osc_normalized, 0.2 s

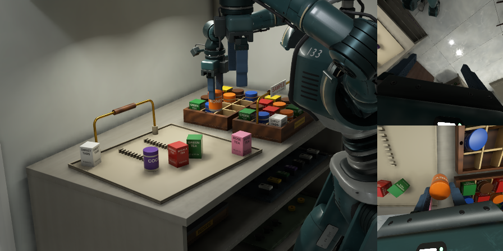R 301 -486 156, 0 1 -100, -54 -84 0, 44. L 334 269 436, 0 0 -100, 0 100 0, 110. Base. Camera 505 1489 776, -5 -94 -35, -100 7 -3

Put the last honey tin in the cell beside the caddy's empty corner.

[-0.136, -0.252, 0.002, -0.005, 0.000, -0.047, 0.37, 0.000, 0.000, 0.000, 0.000, 0.000, 0.000, -1.00, 0.000, 0.000, 0.000]
